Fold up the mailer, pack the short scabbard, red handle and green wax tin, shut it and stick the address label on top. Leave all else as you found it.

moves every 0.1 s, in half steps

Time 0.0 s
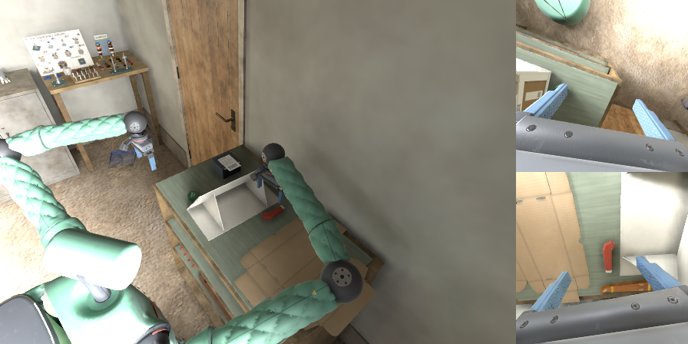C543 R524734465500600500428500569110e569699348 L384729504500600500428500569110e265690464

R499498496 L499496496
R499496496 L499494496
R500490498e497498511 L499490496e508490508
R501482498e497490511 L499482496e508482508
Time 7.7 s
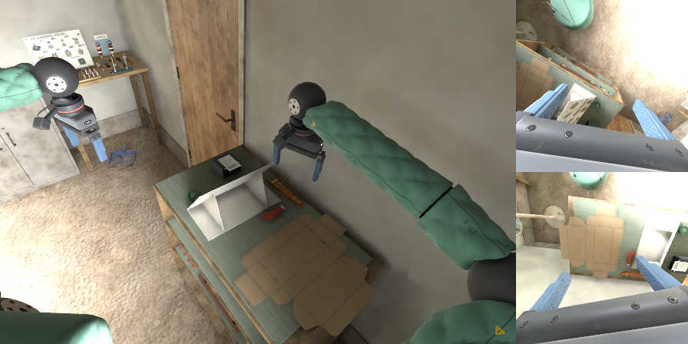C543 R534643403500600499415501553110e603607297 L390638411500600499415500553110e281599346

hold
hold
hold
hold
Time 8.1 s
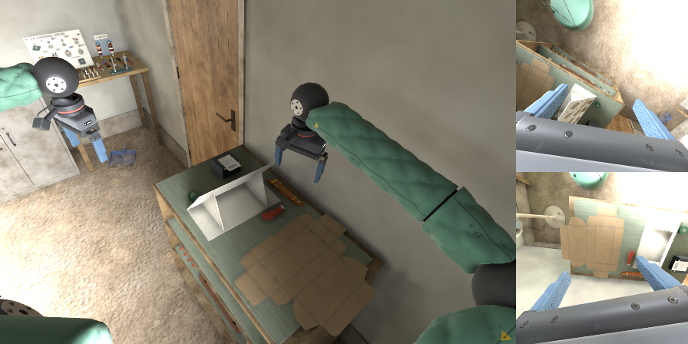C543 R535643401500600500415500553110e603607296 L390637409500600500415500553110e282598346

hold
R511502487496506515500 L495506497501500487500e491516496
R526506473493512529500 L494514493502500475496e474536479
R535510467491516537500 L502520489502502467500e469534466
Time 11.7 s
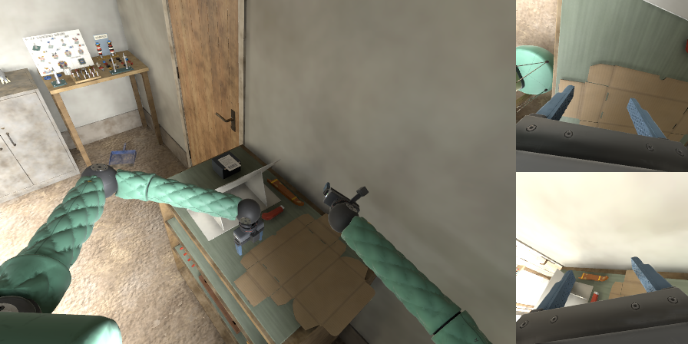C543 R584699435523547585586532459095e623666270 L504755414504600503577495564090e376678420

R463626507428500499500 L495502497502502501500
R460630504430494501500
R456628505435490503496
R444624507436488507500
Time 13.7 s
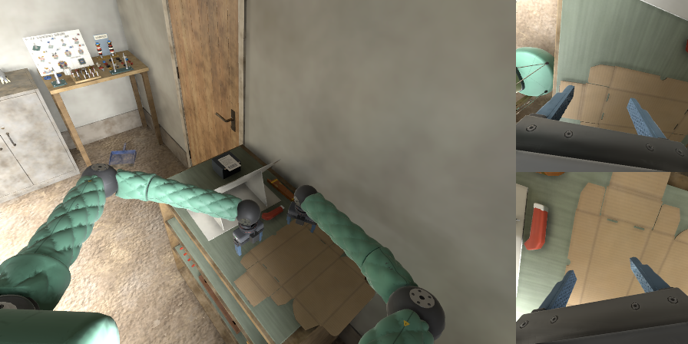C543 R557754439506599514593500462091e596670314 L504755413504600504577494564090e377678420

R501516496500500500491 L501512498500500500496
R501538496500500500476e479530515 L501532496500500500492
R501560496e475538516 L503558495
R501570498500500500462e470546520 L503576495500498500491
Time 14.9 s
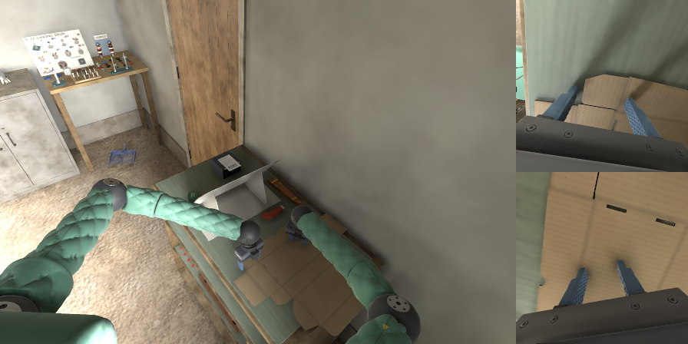C543 R557783438506599513593500462050e590684316 L505783413504600503576495565079e382691417

hold
L507504504
L512502507
L515500509
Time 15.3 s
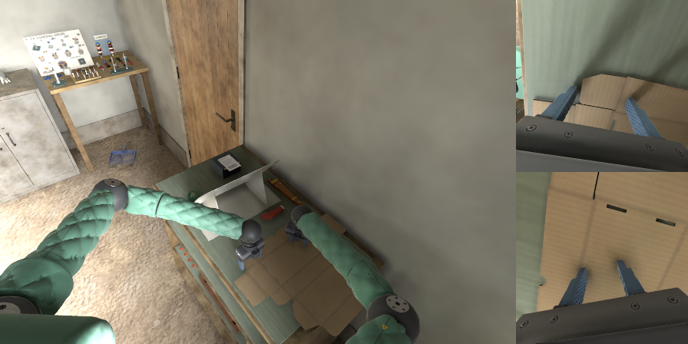C543 R557783438505599513593500462050e590685316 L506783414503600502576497565081e383692417

L512498507
L510494506
L507488502
L509480504
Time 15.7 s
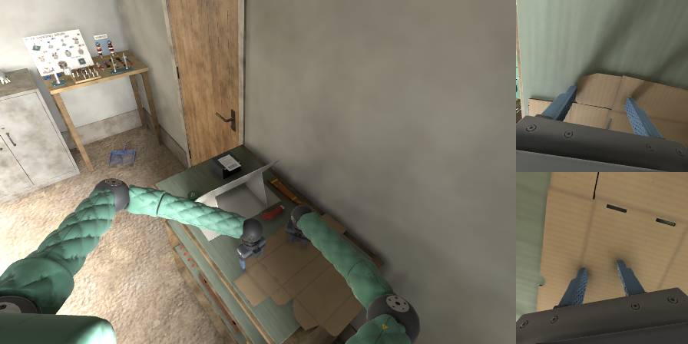C543 R557783438505599513593500462050e590685316 L507782414503600502576496565082e384691417

L510474506
L514470507
L517468510
L522466515
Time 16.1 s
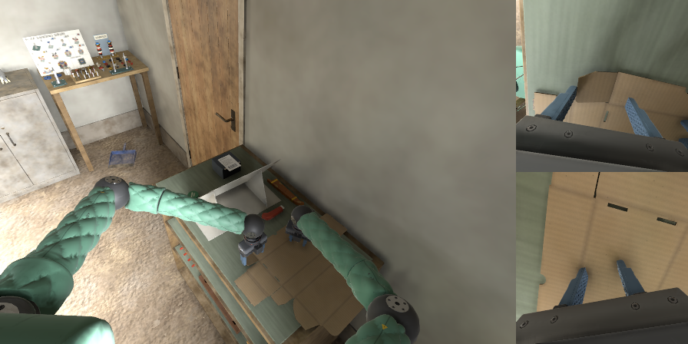C543 R558783438505599513593500462050e590685316 L508777416503600502576497564083e385689418

L525466517
L512474507501500498507
L496490493
R499510496 L478510479e485506497
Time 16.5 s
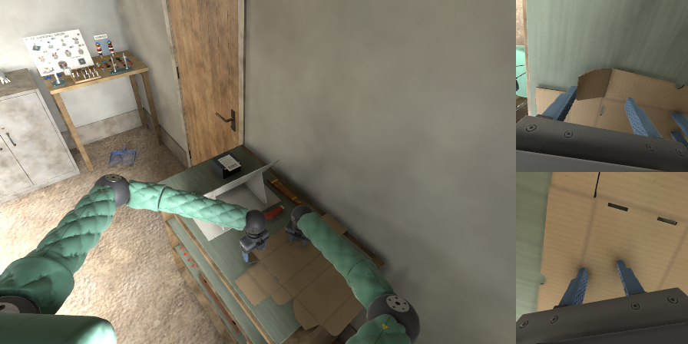C543 R558783438505599513593500462049e590685316 L509774416503600502576496564081e385688419

L471522472e485512496
L478536479e497518495
L491542490
L504526501
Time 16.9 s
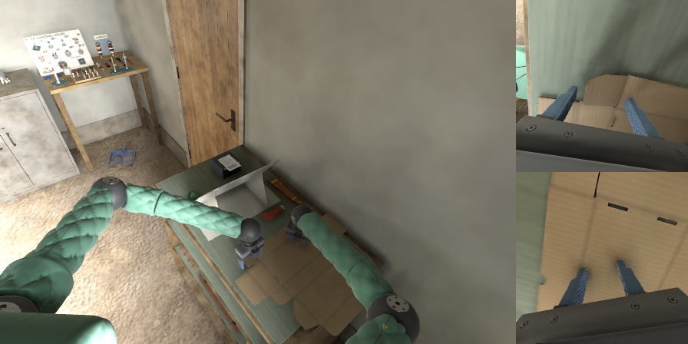C543 R558783438505599513593500462049e590685316 L505782413504600502576496564081e382690418

L510510506
L514492507
L516478508502500500493
L520466514
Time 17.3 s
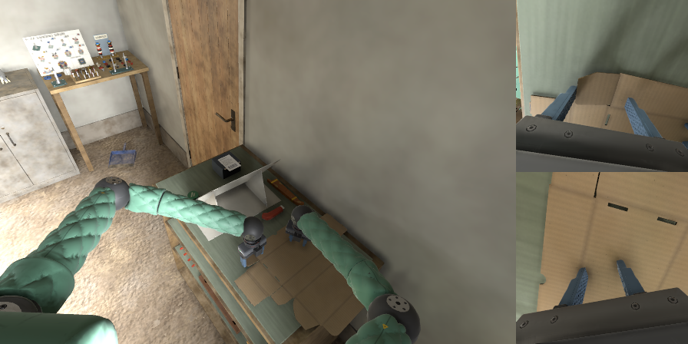C543 R558783438505599513593500462049e590685316 L508780415504600503576495564082e384690418

L523462517500498500481
L531460525
L538468528502500500496
L543480531
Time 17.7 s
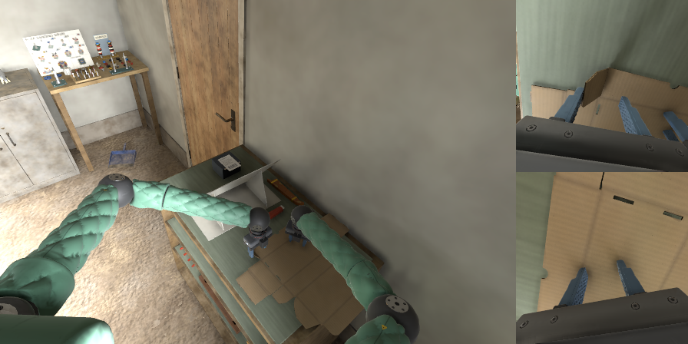C543 R557783438505599513593500462050e590685316 L514772421503600503576496565060e389687419

L545490532
L546506536
L544522537e558512494
L536536530
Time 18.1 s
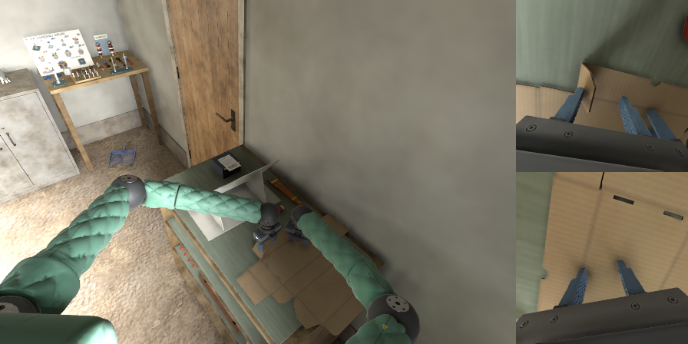C543 R557783438505599512593500462050e590685317 L523775428503600503576496565060e398688419

L528538520501500498497
L512524507
L499500496500500500490
L489480490
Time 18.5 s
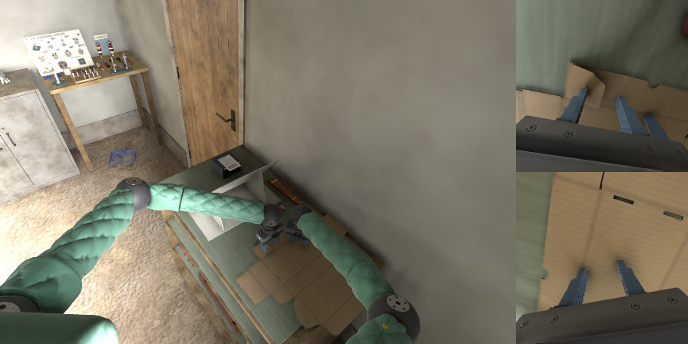C543 R557783438505599512593500462050e590685317 L525779430503600502576496565050e402690418

L484470483500500502488
L473474474499500502500
L461480466497500503489
L455492466497500505500
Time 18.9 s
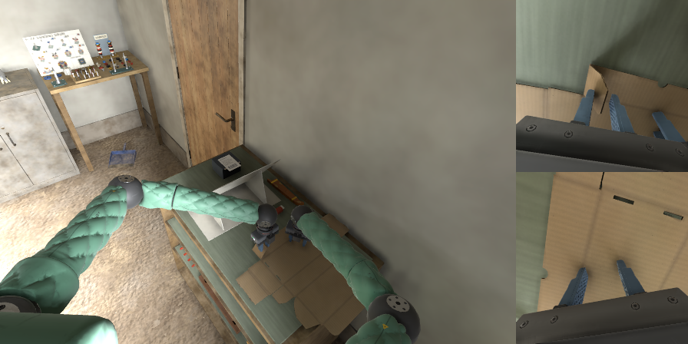C543 R557783438505599512593500462050e590685316 L518774424502600501576498565027e395688419

L457502465497500505497e482500500
L464512472
L477516481
L487512489
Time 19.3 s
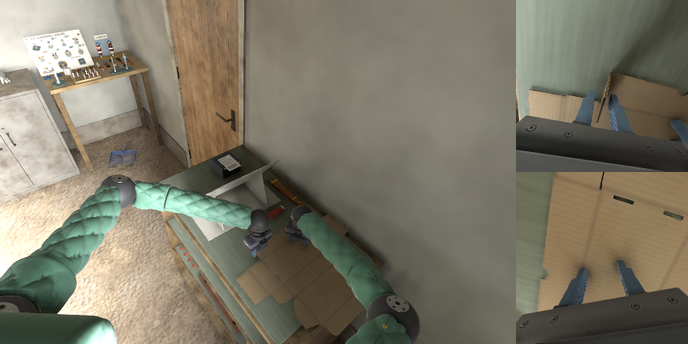C543 R557783438505599512593500462050e590685316 L512777420500600500576500565024e390688419

hold
hold
L501498498500500500476
hold
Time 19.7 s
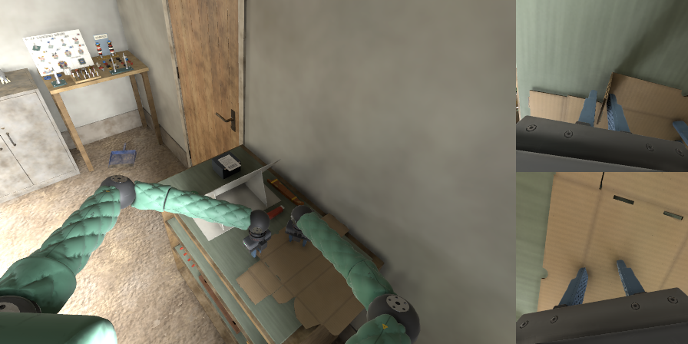C543 R557783438505599512593500462050e590685316 L511778420500600500576500565011e389689419

hold
hold
hold
L495498495
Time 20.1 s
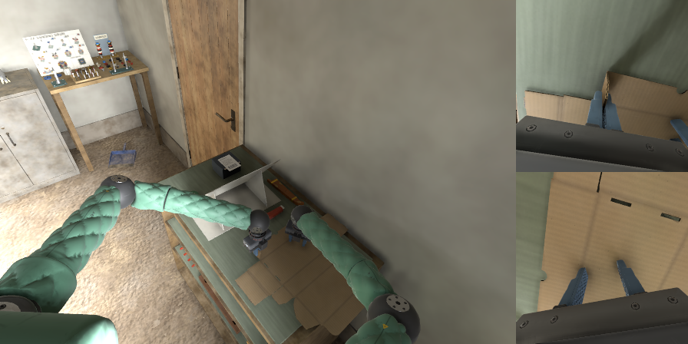C543 R557783438505599512593500462050e590685316 L512777420501600501577498564002e389688419

hold
hold
R503494497502500500504
R503474497502500500514
R503442497
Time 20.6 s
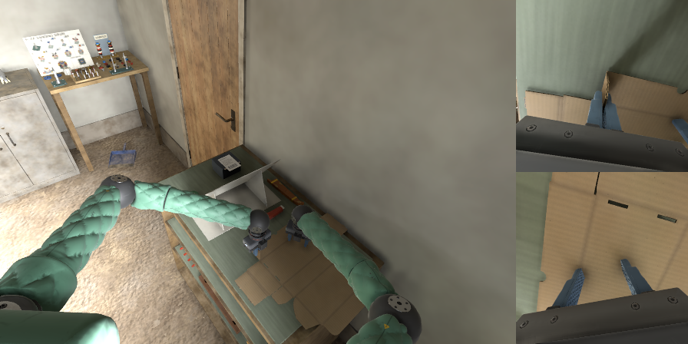C543 R557781438505599512593500462064e591684316 L511777420501600500576499564002e389688419

R504414493502500500508e509464504 L497498497499500502500
R515414478498500500500e517462494 L493496506500510500500
R530426464497500503505e524470482 L489492515500522500500
R541452455495500505500 L487492522500526500500
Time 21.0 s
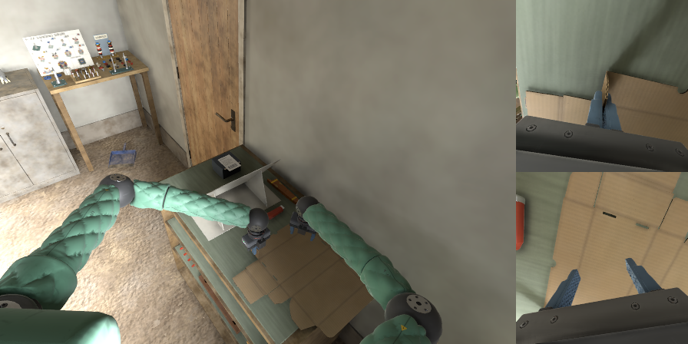C543 R561765435505599512593500462077e598674311 L510777422500600500581500558002e388687419

R549468449495500505503 L487494524500528500500
R552480444493500506500 L487498524500530500500
R550482445493500506504 L489496523500528500500
R552482444493500506500e523500468 L489496523502528500500
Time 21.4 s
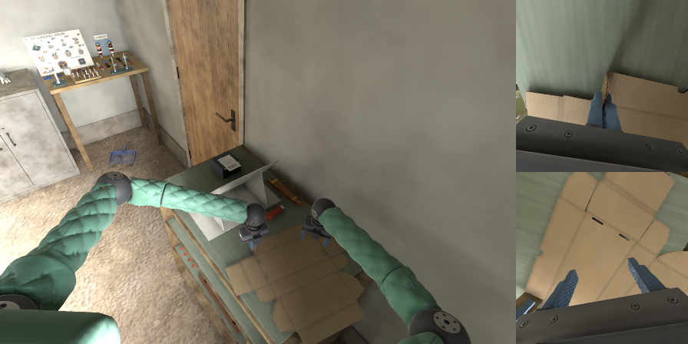C543 R572760424501600508593502462084e606672301 L507777427500600499592500539002e385685419

R548482445495500505504e522496470 L493496520502528500500
R549480447495500505500e521500466 L494496518500530500500
R548480445495500505500e519500469 L496498517500530500500
R539486456495500503500 L498498517500528500500
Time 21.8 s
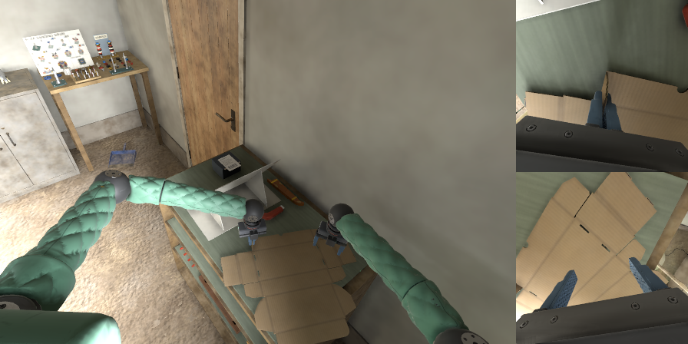C543 R582756413497600504592505462088e614669290 L506777432500600500598500519002e385684420

R529490468495500503500 L500498518500530500500
R514494482 L505498519500530500500
R502498493500500500503 L506498517500528500500
L508496515502528500500e529498501
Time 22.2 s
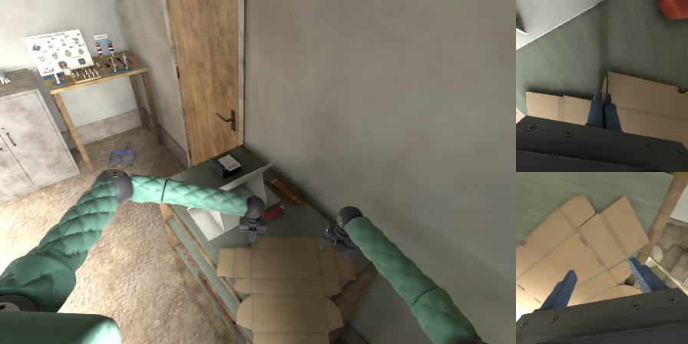C543 R586755409495600502592505462088e616669286 L507777436500600499600500497002e386683420

L507496513502528500500e529498501
L509494512500530500500e533502500
R499496496500500500503 L511498510500530500500e535506500
R500496498500500500503 L514500507500530500500
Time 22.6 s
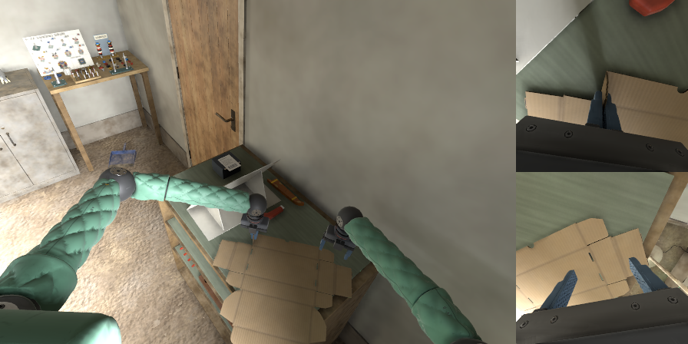C543 R586755408495600502592505462089e616669286 L509777439500600500597500475002e389681421

L515504503500528500500
L509502502500518500500
hold
hold
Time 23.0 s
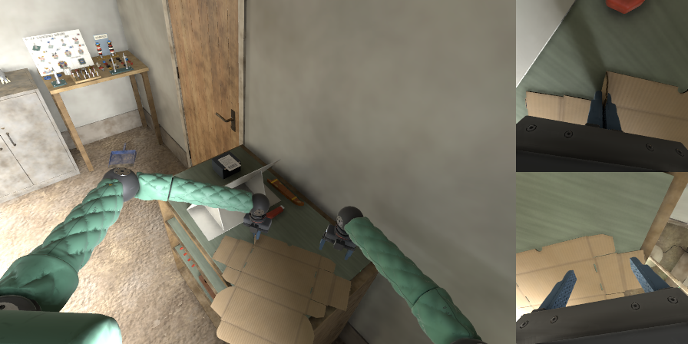C543 R586755409495600502592505462091e616669286 L511777440500600500593500462002e392682421

hold
hold
hold
R500512498500498500495
R500528498500498500491
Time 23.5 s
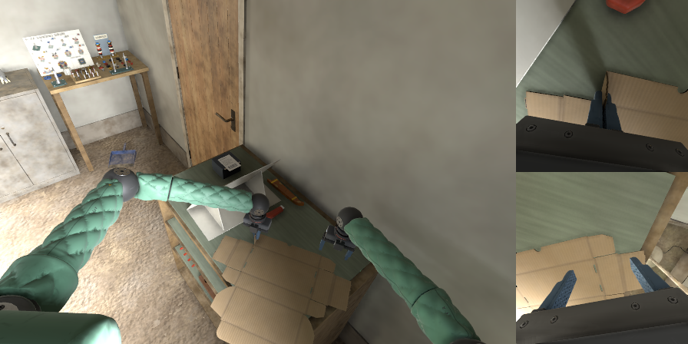C543 R586756409495600502593505463091e615669286 L511777440500600500593500463002e392682421

R500552500
R500570502500500500495e475544531
R500584502e471548534
R500580502
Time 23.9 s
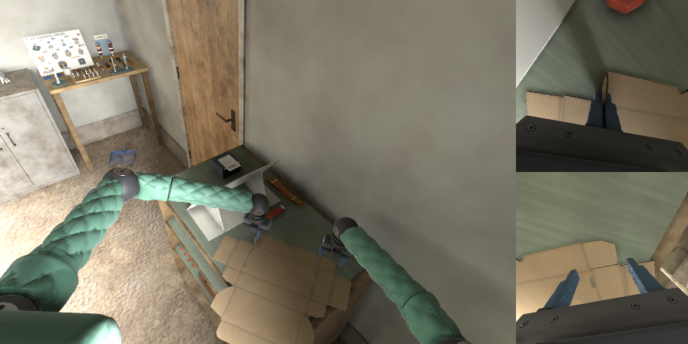C543 R587774409495600501593505463080e613676289 L511777440500600500593500463002e392682420

R498560500
R496542501
R498528499
R498518499
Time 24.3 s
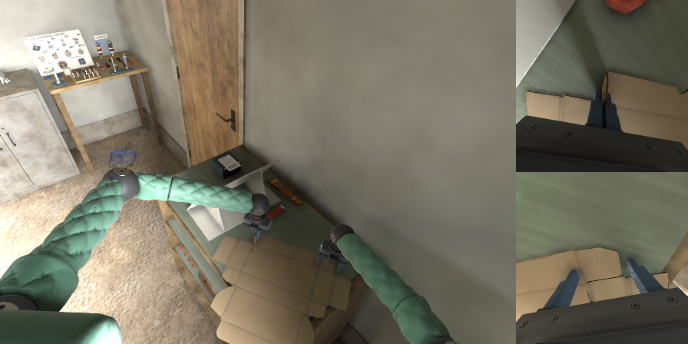C543 R587783410495600502593505463080e610682290 L511777440500600500593500463002e392682420

R490506502
R484500504
R483500504500498500500
R484500504
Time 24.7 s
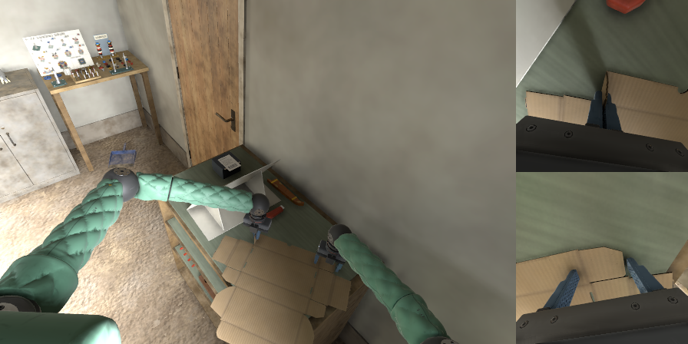C543 R585783410497600501593504463081e609683292 L511777440500600500593500463002e392682420

R488494503
R490488502
R492480500
R490474500e491496515
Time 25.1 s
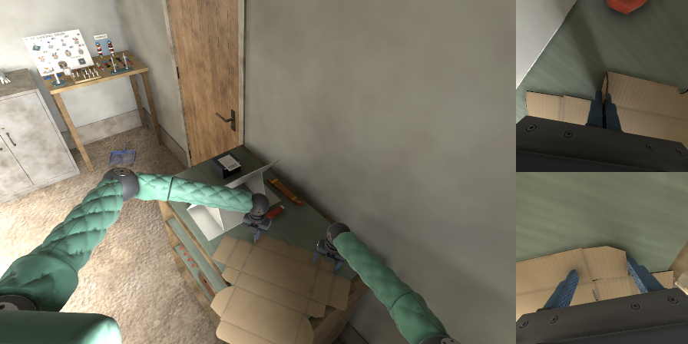C543 R584781411496600501593504463082e609682292 L511777440500600500593500463002e392682421

R486470503e490494519
R481468507e488496519
R475468506e487498522
R473468509
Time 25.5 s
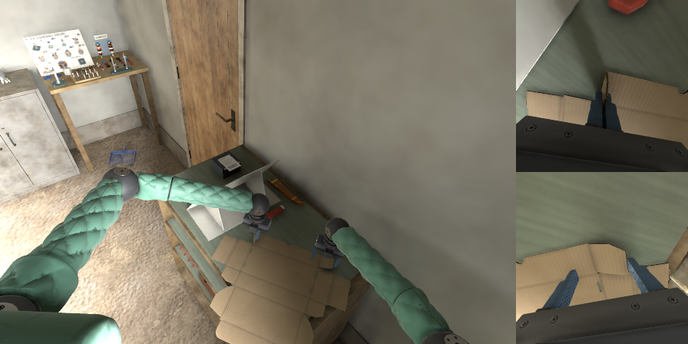C543 R581775412497600501593503463082e610679293 L511777440499600500593501463002e392681421

R486476503
R507490494
R526508488
R535522483
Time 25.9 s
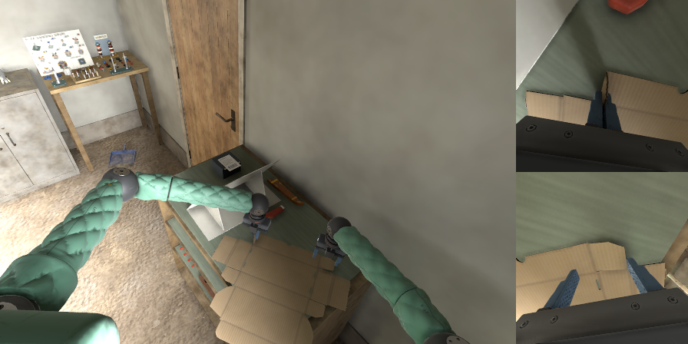C543 R583775411496600501593504463080e611678292 L511777440500600500593500463002e392682421

R526536488
R511540493
R496528499
R488510501e481512525
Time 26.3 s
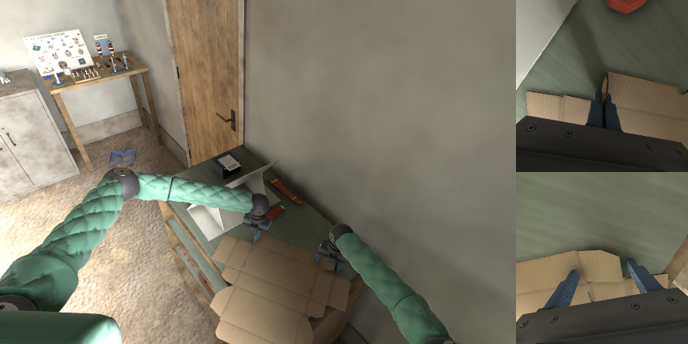C543 R585782410495600501593505463080e610683291 L511777440499600500593501462002e392681421

R481490505
R479476507502500500492
R475468508
R469462510500500500481
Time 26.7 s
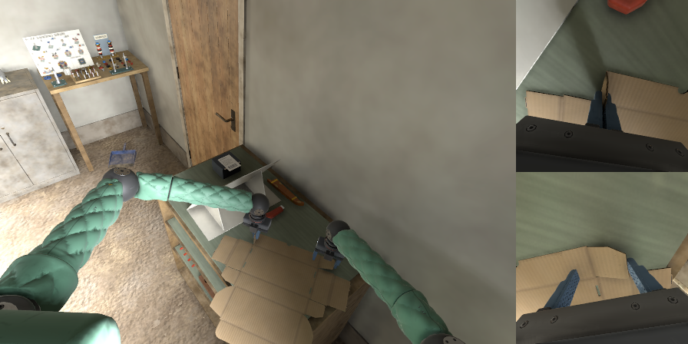C543 R583777412497600502593504463070e610680292 L510777441498600500593502463002e392681421

R462462511
R448472517501498504494
R448482517
R447488519e472506544
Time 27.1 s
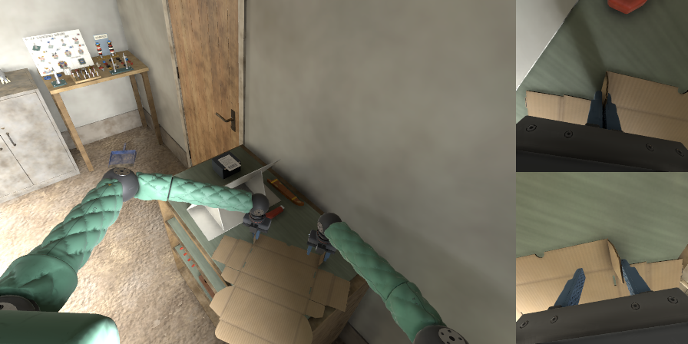C543 R574772415496600502593504464060e608678296 L511777440499600500593501462002e392681420

R443504520
R445522520
R456538513
R469540510
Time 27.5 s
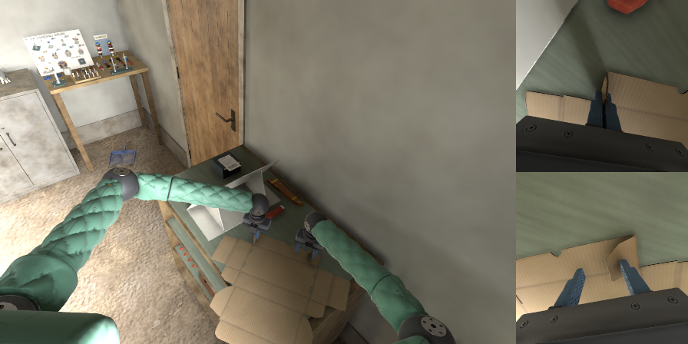C543 R563777419495600502593505464059e603681303 L511777440499600500593500462002e392682421

R488524503
R501500496
R514474490500500500503
R522458488500500500505
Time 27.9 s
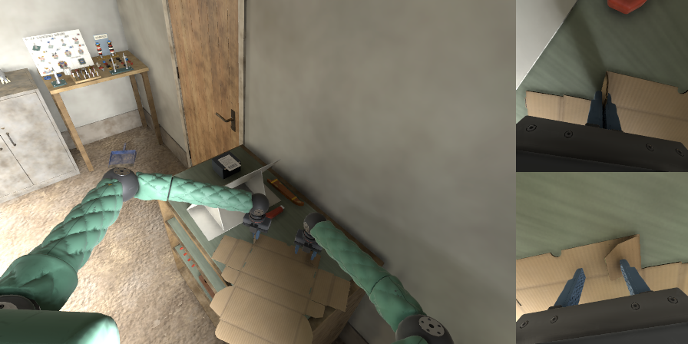C543 R563777419496600502593505464059e602682303 L511777440500600500593500462002e392682421

R528444487e509476496
R531438484e513472493
R530440487e510478491
R524454488e504488499
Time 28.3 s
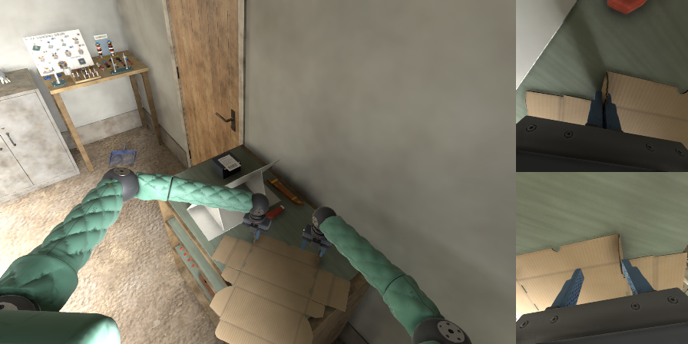C543 R569765417495600502593505464064e607675298 L511777440500600500593500462002e392682421

R515470492
hold
hold
R500498498
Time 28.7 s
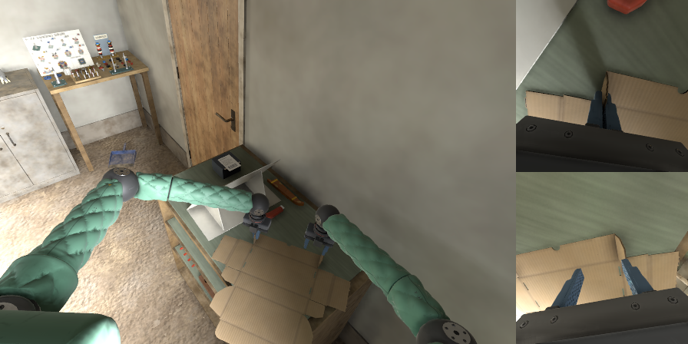C543 R570763416495600502593505464064e608673297 L511777440500600500593500462002e392682421

hold
hold
R500498482 L500496498500500500514
R499498461500500500505 L498490500500500500526
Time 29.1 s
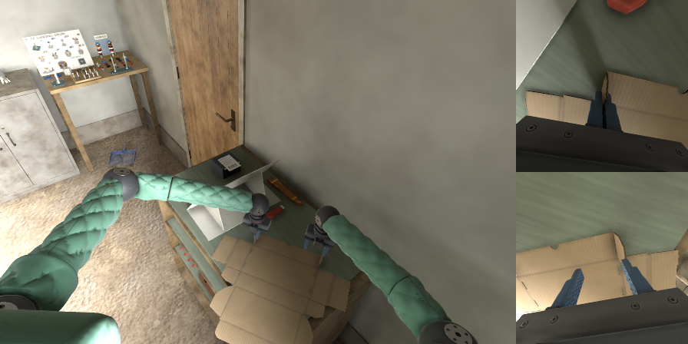C543 R570763414495600502593505464064e609673296 L511777440499600500593501462002e392682421

R498498435 L496482501
R497498412500502500508 L496470499500500498538
R496498400e531498441 L496454499
R496500398500500500503 L496440499500500500540
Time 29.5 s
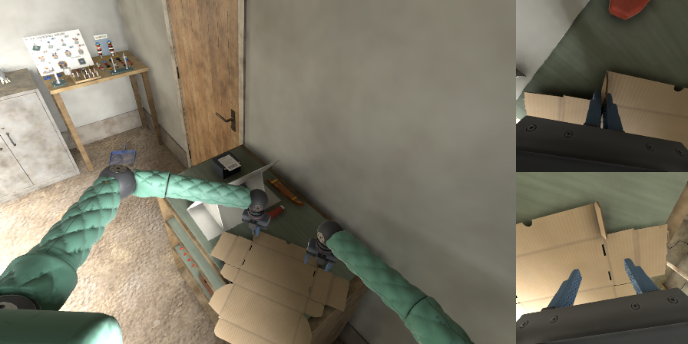C543 R569763396496600502593505463075e616672283 L510770441500600500593500462016e389679421

R495500396 L498444500500500500540
R494502399500500500503 L495466497500500500521
R497502402 L491482488
R497502410 L483492471500500500507e500500500
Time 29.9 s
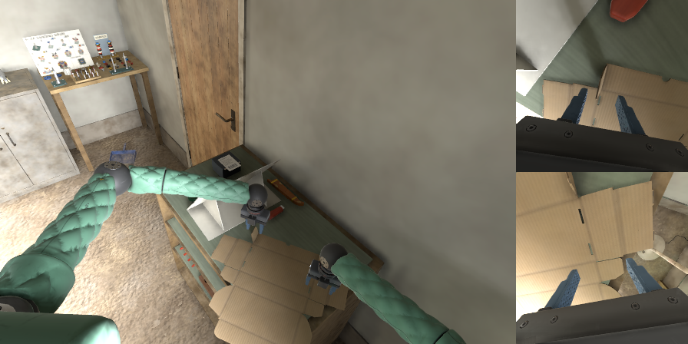C543 R569764375496600503593505463078e623672266 L509764439500600500593500463055e387676422

R495500429 L469498450e485500499
R495498454 L459498432500500498507e468504497
R496498476498500500500 L450500420497500497500
L449498416497500497508
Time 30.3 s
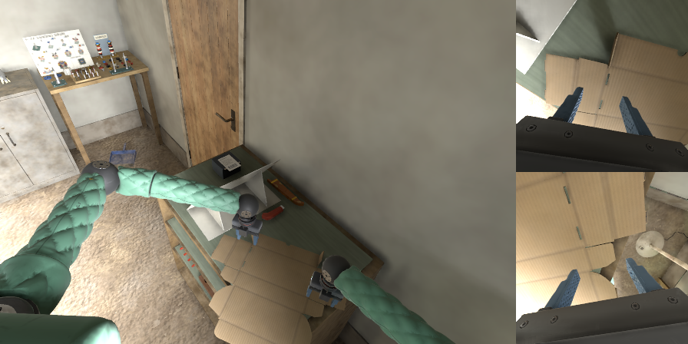C543 R568764366496600502593505463078e626671257 L500764424502600499593498463070e378675421

L449500418
L449500416498500499507
L451500415498500499500e463508493
L455498425498500499503e472502494
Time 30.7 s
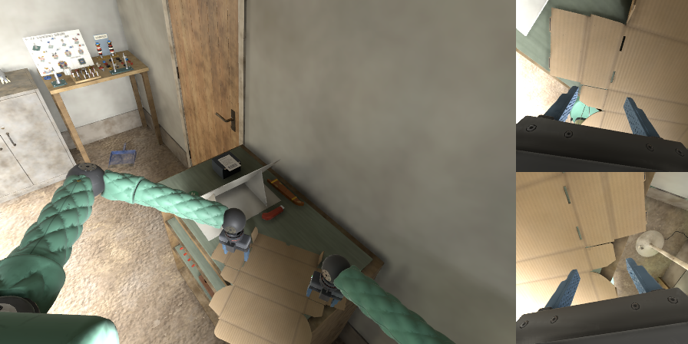C543 R568764366496600502593505463078e626671257 L490764407504600499593496463080e367676419

L465498441
R500500498 L476500461500500498500
R500512498e494506518 L488514478
R498530499 L496530493
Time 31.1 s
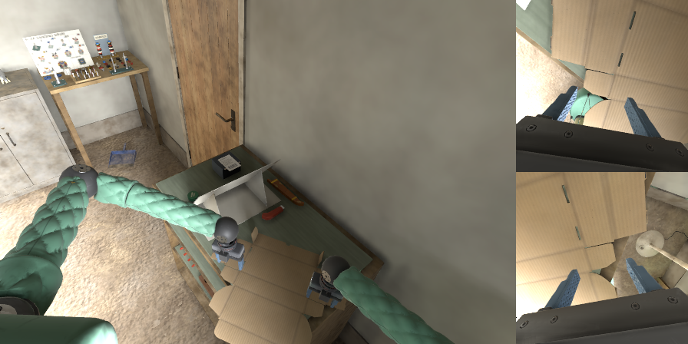C543 R569766366496600502593505463078e626671257 L486766399505600498593495463080e362677418

R498554499 L500556498
R498570499 L500570498
R498564499 L500562498
R498544499 L500544498
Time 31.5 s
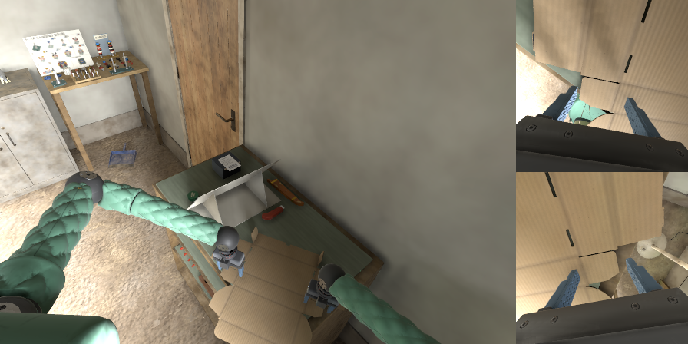C543 R568780367496600502593505463078e624678260 L486780400504600498593495463080e364684417

R499526496 L499528496
R497518497 L499520496
R492508500 L505508495
R486500503e492504525 L511502493
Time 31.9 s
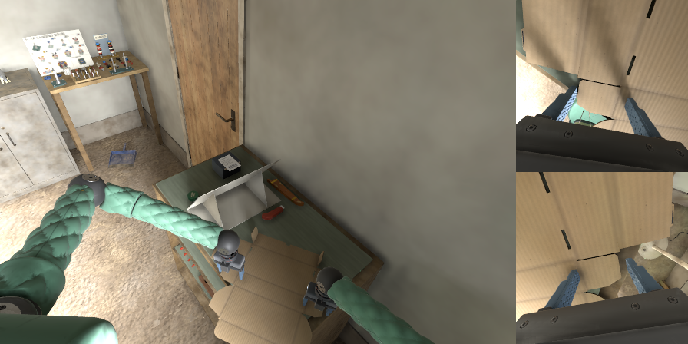C543 R567783366496600502593505463078e623680260 L486783399504600499593496463081e366686416

R485500506 L515502492
R489498505 L513500493
R494492501500500500503 L511494493
R494486501 L511488493
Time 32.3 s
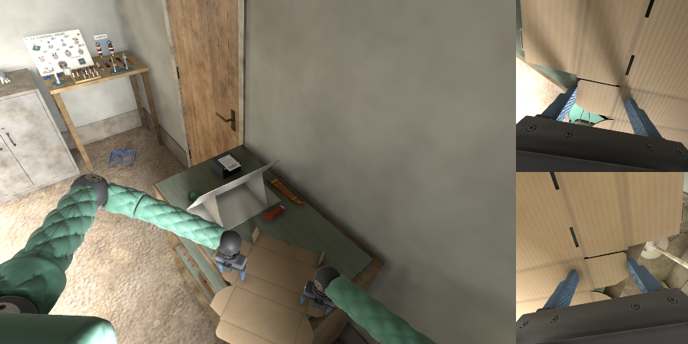C543 R566783367496600501593504463082e623680262 L488783399503600499593496463082e368686417

R492480500 L509480494
R488476501 L509474494
R484472502 L510470491e516488506
R481468505 L516468490
